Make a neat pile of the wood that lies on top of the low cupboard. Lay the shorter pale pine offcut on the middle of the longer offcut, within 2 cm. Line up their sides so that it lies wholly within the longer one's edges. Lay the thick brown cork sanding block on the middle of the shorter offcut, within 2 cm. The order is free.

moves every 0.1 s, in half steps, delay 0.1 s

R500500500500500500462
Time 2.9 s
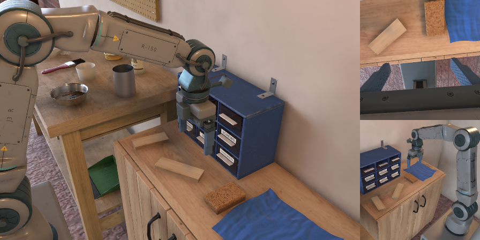C532 R507626424499600500552500414110e430540390

R493504510
R481512529
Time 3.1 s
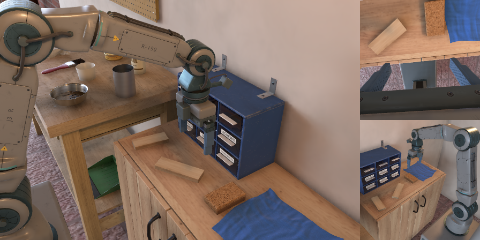C532 R506626425499600500551500414072e430540390

R467520551500502500500
R455528570500504500500
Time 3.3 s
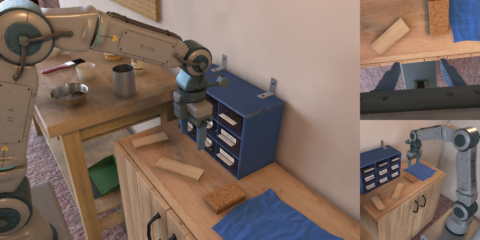C532 R503628429499600500551500414072e429540391

R448532580500506500500
R447534584500506500500
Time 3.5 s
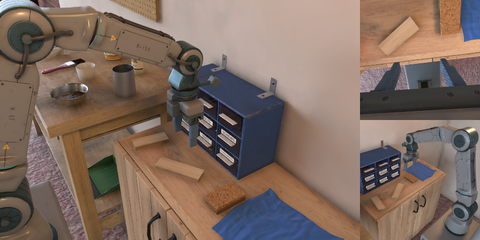C532 R496632440499600500549500413072e429540394

R447534584500506500500
R447536584500506500500
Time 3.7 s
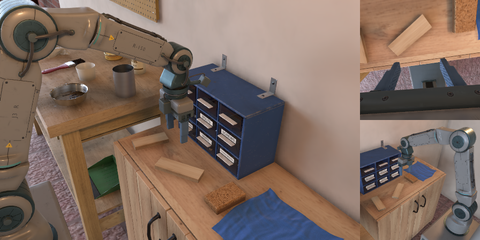C532 R490636449499600499547500412072e429541397

R447538584503506499500
R448540582503506499500
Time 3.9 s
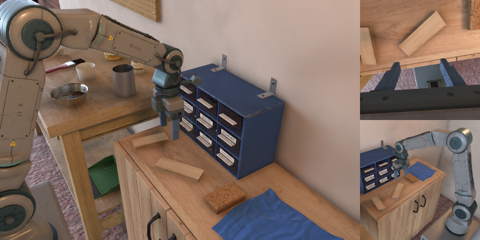C532 R486640456500600500545500411072e429542401

R448540580500506500500
R448542582500506500500
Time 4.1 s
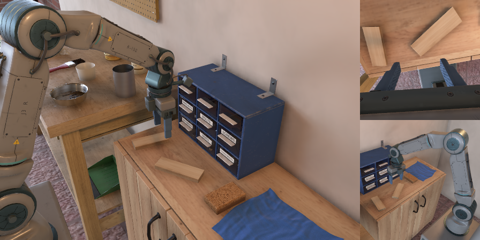C532 R479645467500600499542500409072e430544406

R450544581502506501500
R449548578502506501500
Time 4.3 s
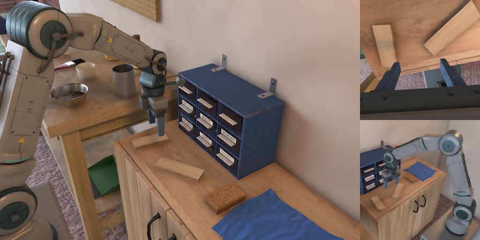C532 R475649473500600500541500409072e430546411

R451552575500506500500
R453554574501504498500
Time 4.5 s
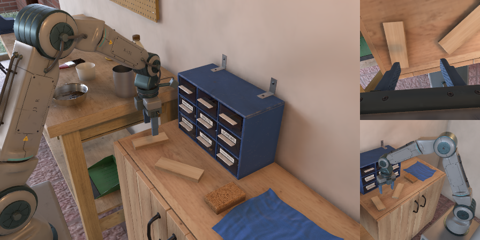C532 R469654481500600499539500408072e431549417

R461548560
R473538543502502501500
